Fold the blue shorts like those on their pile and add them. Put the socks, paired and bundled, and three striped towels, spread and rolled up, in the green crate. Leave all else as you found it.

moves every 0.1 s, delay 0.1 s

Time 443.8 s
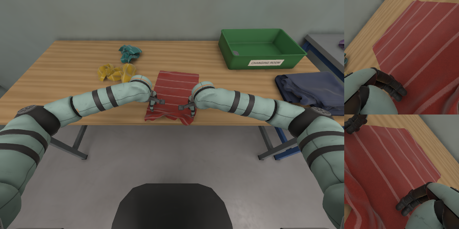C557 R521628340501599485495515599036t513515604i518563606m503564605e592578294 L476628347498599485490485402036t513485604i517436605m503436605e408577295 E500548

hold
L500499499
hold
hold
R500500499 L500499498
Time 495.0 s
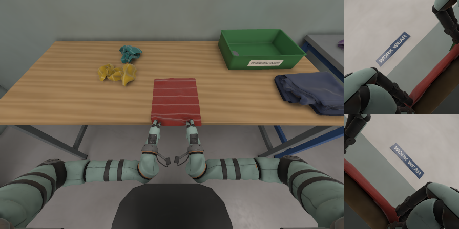C557 R517633325496555584498416554006t513527606i518545606m503546608e591607269 L483633325508555583494584445003t511471606i518457606m504454606e406608267 E500548

Rt501518494i499488495m501493495 Lt504475490i498515493m500508495
Rt502524491i499485494m502491494
Lt504478491m501505498
hold
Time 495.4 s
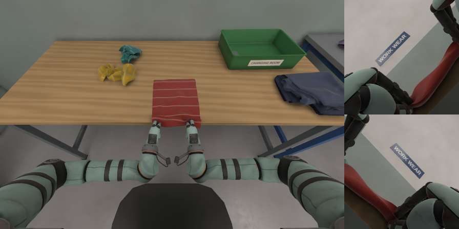C557 R517633325496555584498416555000t514531605i516542605m504545606e591607269 L483633325508555583494583445000t511466605i519457606m503461602e407608267 E500548

Ri501487494 Lt504479491
R501500500
hold
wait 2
R501497501496499500500 L500495500497499500500
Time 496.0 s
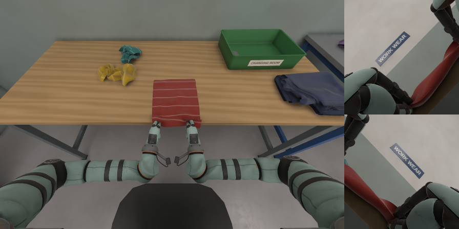C557 R517633325496555584498416555000t514531605i517542605m505544606e591607269 L483633325508555583494583445000t510466605i518456606m504461603e407608267 E500548

R501494502492499500500 L500492501494498500500e499497504
R500491503489498500500 L500490501490497500500e499496504
R500488502487497500500 L500487501487497500500e499497503
R501487502486497500500 L500487501486498499500
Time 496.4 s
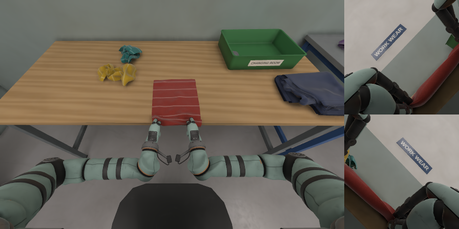C557 R517631326494565576496424565000t514531605i517542605m505543605e593604271 L483631325505565576496576435000t511466605i518456606m504461603e406608268 E500548

R500489503486497500500 L500488502486498499500
R500489504486498500500 L500488503486499500500
R500489504485499500500 L500489503486500500500
R500490504485500500500e502490511 L499490504486500499500e500495508
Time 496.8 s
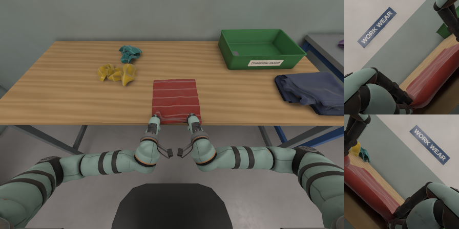C557 R517627327492580559494440580000t515531605i517542605m505543605e597599274 L483626326505580560498560420000t511466605i518456606m504460604e406607269 E500548

R500490505486500500500 L499490505486501499500
R500490506486499500500 L499491506485501499500
R500492505485499500500 L500492506485501499500
R500493505485500500500 L500492506485500499500
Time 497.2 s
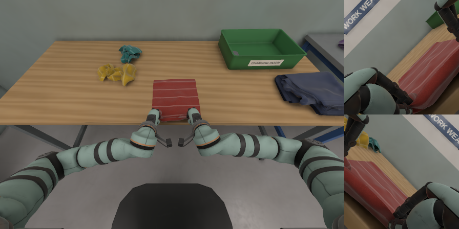C557 R517624329491591540493460591000t515532605i517543606m505543605e597595278 L483623328507591541498541409000t511466605i518456606m504460604e407605272 E500548

R500493506485500500500e499486514 L499493506485500499500e505494511
R500493507485499500500 L499494506486501499500
R500494508485499500500 L499494507486501499500
R500495508485499500500 L500495507485501499500
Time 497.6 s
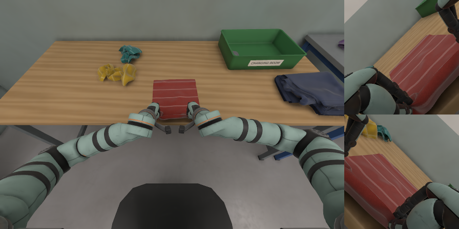C557 R517622331491598518492482598000t515532605i517543606m505543605e596590283 L483621330509598519498519402000t511466605i518456606m504460604e409603276 E500548

R500495507486499500500 L500495508485501499500
R500495508486499500500 L499495508486501499500
R500495509485499500500 L499496508486501499500
R500496509485499501500 L499496509485501499500
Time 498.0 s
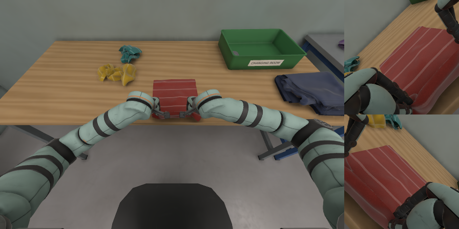C557 R517621334491599495491504599000t515532605i517543606m505543605e595584289 L483620333510599497496497400000t511466605i518456606m504460604e412600281 E500548

R500497509485499501500 L499497510485501499500
R500498510486499500500 L499498510486501499500
R500499510486499499500 L499499510486501499500
R500500511486499499500 L500500511486502499500
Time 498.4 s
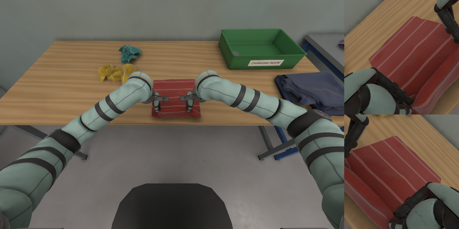C557 R517620338491596473489526596000t515532604i517543606m505543605e591579293 L482620337511596474495474403000t511465604i518456606m504460604e415595287 E500548

R499501512486498500500 L499501512486502500500
R500503512486498500500 L499502512486502500500
R500503511486498500500 L499503511486502500500
R500502509489499500500 L500502508489501499500
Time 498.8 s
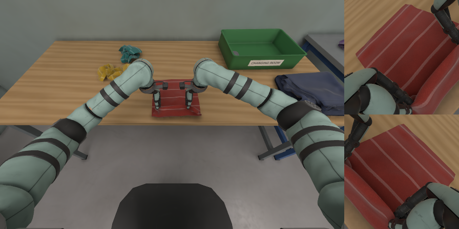C557 R517621343492587452487547587000t515533604i517543606m505543605e585576298 L482621342511587453491453412000t511465604i518456606m504460604e420590293 E500548

R500501506493499499500 L499501505494501499500
L499499502498501500500
R500499499
L500498498
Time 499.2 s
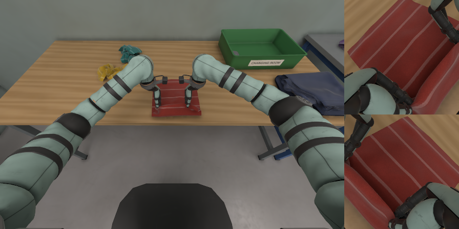C557 R517622345493582443486555582000t515533604i517543606m505543605e579574300 L482622344510583445490446417000t511465604i518456606m504460604e424587296 E500548

hold
hold
hold
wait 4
R500499500499500500500 L500500501499500500500
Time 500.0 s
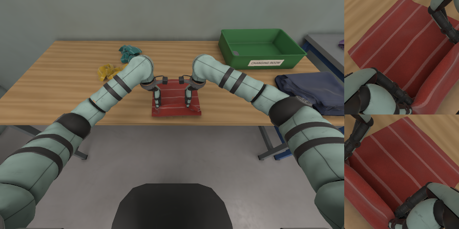C557 R517622345493582444486555582000t515533604i517543606m505543605e579574301 L482622344510583445490446416000t511465604i518456606m504460604e424587296 E500548

R500500502 L500501503498500500500
R500501504498500500500 L499502504497500500500
R500501504497500500500 L499503504497500500500
R500502504497499500500 L500504504497501500500
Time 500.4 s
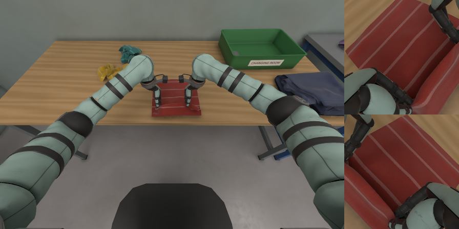C557 R517623346493581441486557581000t515533604i517543606m505543605e578574301 L482623346510581442490443419000t511465604i518456606m504460604e426586297 E500548

R500503504498499500500 L500504504497501501500
R500504504499500500500 L500504504498500501500
R500505503499500500500 L500504503
R500505502 L500505502500500500500
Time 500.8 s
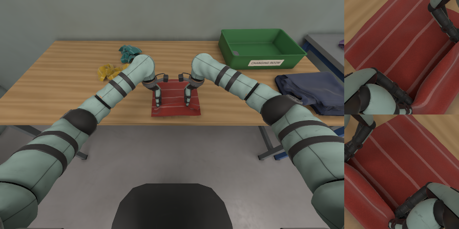C557 R517625349494579439485560579000t515533604i517544606m505543605e574574302 L482625348509578439490439421000t511465604i518456606m504460604e429585298 E500548

R500504501 L499505501
R500503501 L499503501
R500502500 L499502500
R500501499
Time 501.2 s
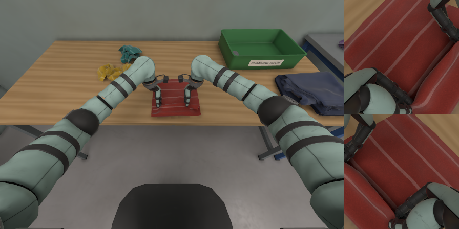C557 R517628350494578438485560578000t515533604i517544606m505543605e572575302 L482628349509578439490439421000t511465604i518456606m504461604e431586298 E500548

hold
hold
R500498499
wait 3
R500497498
hold
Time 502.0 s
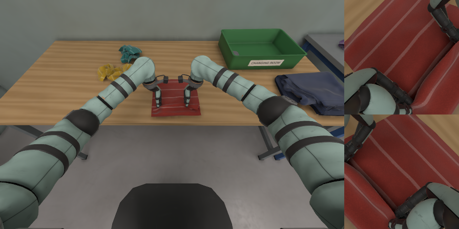C557 R517628350494579438485560578000t515533604i517544606m505543605e572576302 L482628349509578439490440421000t511465604i518456606m504461604e431586298 E500548

hold
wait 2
R501497498t500516493i499487494m499495497 L500497497t504483493i498513494m500501499
R501496496t499505497i500498498m499503499 L500496496t503495497i499503498m500493501
R501496495t498493500i501512501m499512500 L499496495t503509500i500489501m500489501
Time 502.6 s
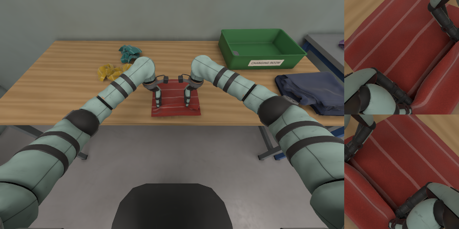C557 R517627349494579438485560578000t514533604i515544606m504543605e573575302 L482628348509579439490440421000t510465604i517456606m504460604e430586298 E500548

R501496495t499488500i502515500m500515500 L499495495t503514500i501485500m499486501
R501496496t498486501i502514499 L499495495t503516501i501486499m499484502
R501496496t499492501i501506499 L500496495t500509501i500493499m499490501
R501496495 L500496495t500503500i500499499m500496500
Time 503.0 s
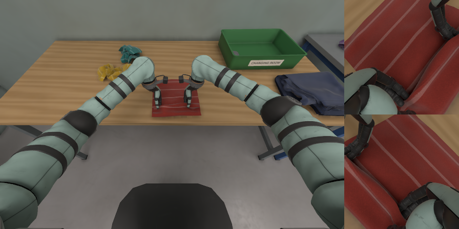C557 R517626348494579439485560578023t513522604i517558605m503557605e574575302 L482627347509579439490440421022t513478604i518442605m504444605e429586297 E500548

R500496496 L499496495
R500497497 Li500501500
L500498498
L500498499
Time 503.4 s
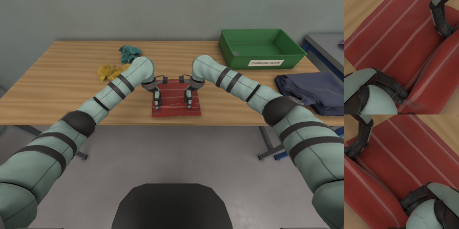C557 R517626347494579439485560578025t512520605i518558605m503558605e576575301 L482626346509579439490440421024t513479604i518442605m504442605e428586297 E500548

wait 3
L500498498
L500497498
hold
hold
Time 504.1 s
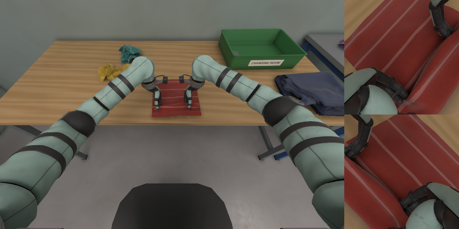C557 R517626347494579438485560578025t512520605i518558605m503558605e576575301 L482625346509578439490440421024t513479604i518442605m504442605e428586297 E500548

hold
R499499501503500500500 L500499501502500500500
R498499504505501500500 L500500504505500500500
R499499507507501500500 L501500507508499500500
R499499508510501499500 L501500509510499501500
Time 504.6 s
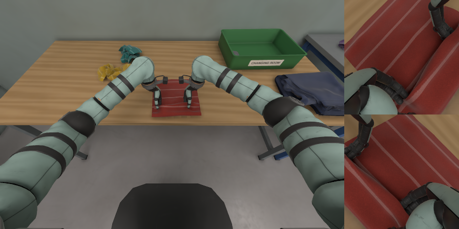C557 R517626348493581441486557581025t512521605i518558605m503558605e576575301 L482626347509581441490442419024t513479604i518442605m504442605e427587297 E500548

R499499509512502499500 L500499510511499501500
R500498510512502500500 L500497510512498501500
R500497509512501500500 L500497509513498501500
R500496507513501499500 L499496507513499501500
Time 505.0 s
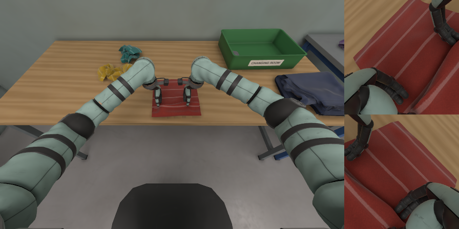C557 R517626353493589455488544589025t512521605i518558605m503558605e577576300 L482626352509589455493456411024t513479604i518442605m504442605e427588296 E500548

R500492504513501499500 L499493503513500501500
R501488501512500499500 L499488501512500502500
R501487499510500499500 L499486500509500502500
R501486498508500499500 L499486499508500502500
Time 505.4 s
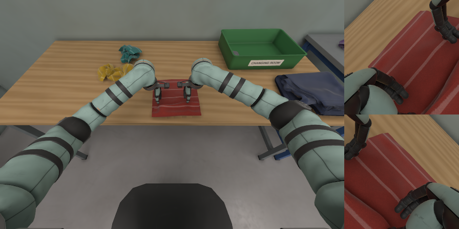C557 R517624356494596473489526596025t512521605i518558605m503558605e581577299 L482624355507596473494474404024t513479604i518442605m504442605e423590294 E500548

R501486499508500498500 L499486498508500501500
R501486498508500498500 L499486498508500501500
R501486496509500499500 L499486496509500502500
R501487494510500499500 L499487493510500502500
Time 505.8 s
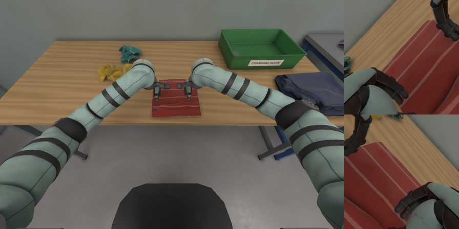C557 R517618356496599486490514599025t512521605i518558605m503558605e584576298 L481618356505599486495486401024t513479604i518442605m504442605e421590293 E500548

R501488491509500499500 L500488491509500501500
R501489490508500499500 L500489490508500501500
R500490489508499500500 L500491489508500501500
R500492488507499500500 L500492488507501501500
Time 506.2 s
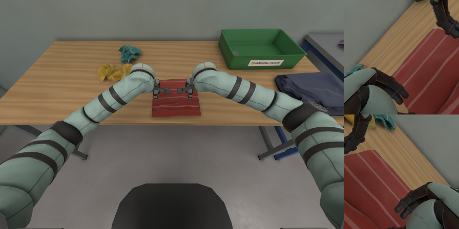C557 R518613354497600500490500599025t512521605i518558605m503558605e588576297 L481613353503600500495500400024t513479604i518442605m504442605e417591291 E500548

R501493487507500499500 L500492487507501501500
R500493487506500499500 L500493487507500501500
R500494489505500499500 L500495490505500501500
R500496492503500500500 L500496493503500501500
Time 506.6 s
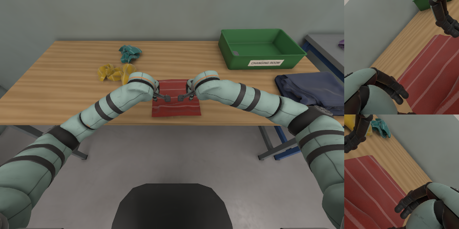C557 R518610349498599511489489599025t512521605i518558605m503558605e591577294 L481611348502599511494511401024t513479604i518442605m504442605e415593288 E500548

R500498496501500500500 L500497496
L500498498
hold
hold
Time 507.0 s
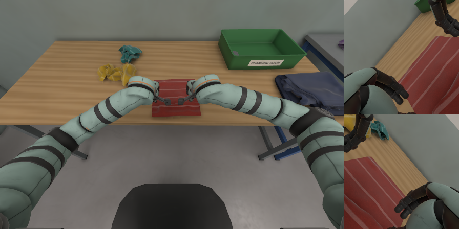C557 R518610348498599514489486598025t512521605i518558605m503558605e592578294 L481610347501599514494514401024t513479604i518442605m504442605e415594288 E500548

R500499498t500498499i500502500m500502500 L501500498500500499500t500503500i500497500m500496500
R500501498499499501500t500492499i500508500m500508500 L503501497499500499500t500509500i500491500m500491500
R501503498499499502500t500487500i500513500m500513500 L505502496498501498500t500514500i500486500m500486500
R502503498499499502500t500483500i500517500m500517500 L506503496498501498500t500518500i500483500m500483500
R502504498498499502500t500482500i500518500m500518500 L506505496498501498500t500519500i500482500m500482500
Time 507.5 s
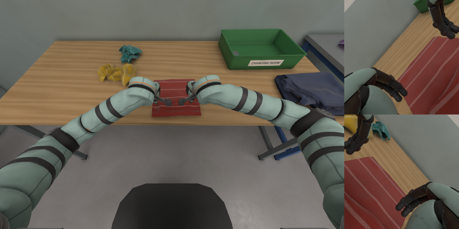C557 R518611347497599513488487598038t512515604i518565605m503565605e593578293 L482611346503599512494512401039t513486604i518435605m504435605e415595288 E500548

R502505498497499502500t501481499i500517500m500518500 L506505496498501497500t500515500i500486500m500486500
R501505498498498503500t501485498m500514500 L505505496498501497500
R501505498498498503500t500491499i500507499 L504506496498501497500
R501506498497499503500 L503506497498501497500
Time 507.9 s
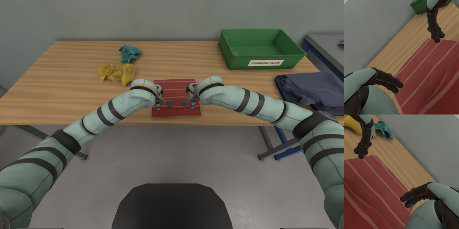C557 R519614347493599509487490599081t513493604i518586605m503586605e595579292 L485614344507599509493510401077t512506605i518416605m504416605e416596287 E500548

R501507499498499503500t500499500 L502507498498500498500
R501507499498499502500 L501508499498500498500
R500508499 L501508499
R500508499499499500500 L500507499
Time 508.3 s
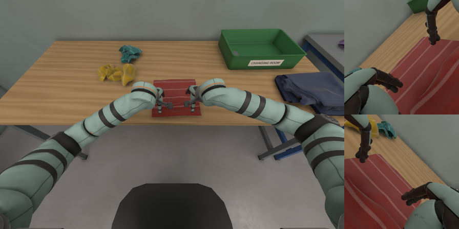C557 R519617346489599505485493599081t513489603i518589604m503589605e596580290 L486618344510599506492507401078t513506605i518415605m504416605e416597285 E500548

R500508499 L500507499499500500500
R500508499 L500508499
R499507499 L500508499
R499507499499500500500 L499507499
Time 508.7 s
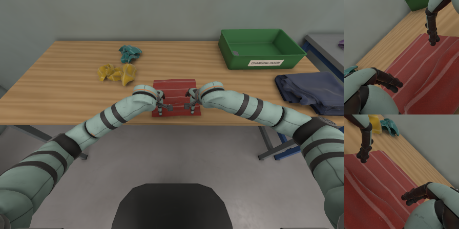C557 R519622346489599504484494599081t513489603i518589604m503589605e596582289 L486622344511599504492505400078t513506605i518415605m504416605e416599284 E500548

R500508499 L499507499499500500500
R500508499 L499508499
R500508499 L500508499
R500507499 L500507499
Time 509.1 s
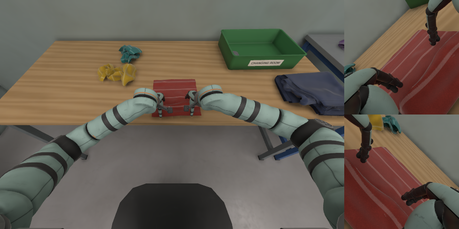C557 R519626346489599503484495599081t513489603i518589604m503589605e595584288 L486626344511599503492504400078t513506605i518415605m504416605e416600283 E500548

R499507499 L500507499
R499506499 L500506499
R500503499 L500503499
L500501499
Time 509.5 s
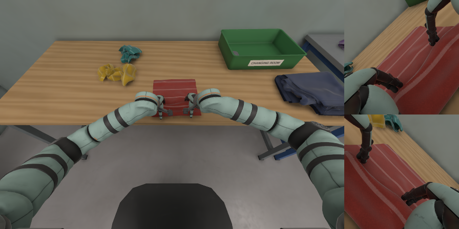C557 R519629346489599503484495599081t513489603i518589604m503589605e594586287 L486630344511599504492504400078t513506605i518415605m504416605e416601282 E500548

R500499499
hold
hold
R500499498t500503501i500497501m500497500e500497502 L500498498t500498500i500503500m500503500
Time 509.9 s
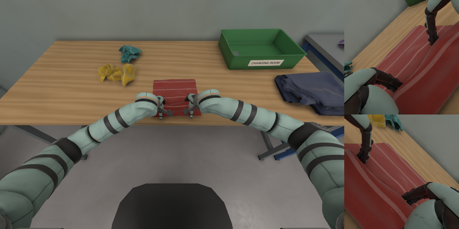C557 R519630346489599503484495599081t513489603i518589604m503589605e594586287 L486630344511599504492504400078t513506605i518415605m504416605e416601282 E500548

R500499497t500508501i500492501m500491500 L500498497t500492500i500508500m500509500
R500498497t500512501i500489501m500488500 L500498497t500489500i500511500m500513500
R500498496t500512500i500488500m500488500 L500499497t500490500i500511500m500512501
R500499496t500511500i500490500m500488500 L499499497t500490500i500511500m500512501
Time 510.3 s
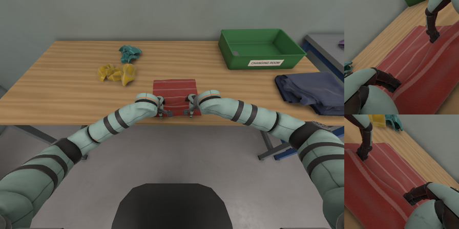C557 R519630346489599503484495599068t513499605i518579606m503580605e595585287 L486630343511599504492504400060t513498605i518425606m504425605e416601282 E500548

R500499497t500512500i500489500m500488500 L499498497t500489500i500511500m500511500
R500498497t500513500i500489500m500488500 L500498497t500490500i500509500m500506500
R500498497t500503500i500496500m500496500 Lt500492500m500505500
R500499496t500507499i500497499m500498499 L500499497501501500500t500497500m500502500
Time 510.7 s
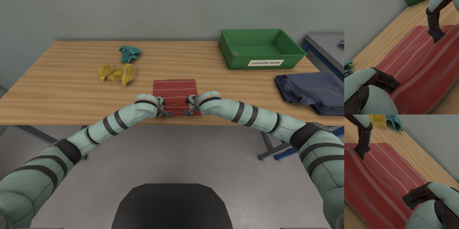C557 R519630345489599503484495599041t513512605i518566606m503566605e595586287 L486630342511599504492504400037t513486605i518437606m504436606e415602281 E500548

R500499496t501513498i500493499m500496499 Li500503499m500502499
R500499497t501518497i499490498m500494499 L500498497t501492499i500508499m500505499
R500498497t501515497i499491498m500494499 L500498497t501487497i500511498m500506498
R500498496500501500500t501511498i500492499m500494500 L500499497t501490498i500507499m500505499
